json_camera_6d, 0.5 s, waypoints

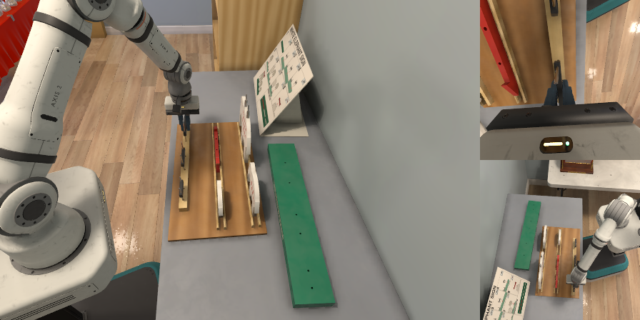R -199 -121 1018, -4 68 73, -99 4 -9, 9. Base. Camera 732, 3 -68 -73
{"arm": {"position": [-0.199, -0.121, 1.018], "rotation": [0.094, 0.734, -0.672, -0.995, 0.044, -0.091], "gripper": 0.009}, "base": [0.000, 0.000, 0.000]}

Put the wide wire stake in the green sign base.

{"arm": {"position": [-0.092, -0.190, 0.881], "rotation": [0.086, 0.738, -0.670, -0.996, 0.037, -0.087], "gripper": 0.000}, "base": [0.000, 0.000, 0.000]}
